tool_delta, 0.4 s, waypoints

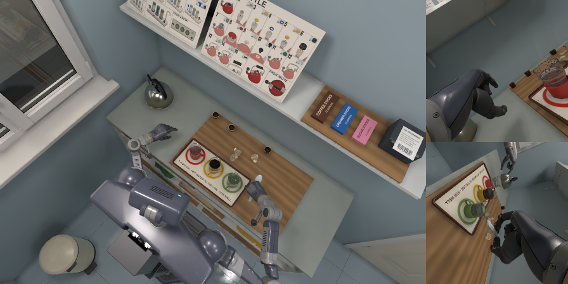R 293 1342 363, 31 83 46, -76 -7 64, 0, tips 17 37 106, 24 55 108, 6 45 63, -10 43 56, -22 42 51. L -161 1394 700, 59 71 38, -60 71 -38, 32, tips 15 -14 125, 15 -79 126, 6 -44 74, -10 -40 66, -22 -39 60. Base. Camera 2347, 5 91 42, 100 -5 0

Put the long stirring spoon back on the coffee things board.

R551459580501487491500t505511494i497489493m500500500r500500500l500500500 L500500500500500500499i500499500m500500500r500500500l500500500 B500500500
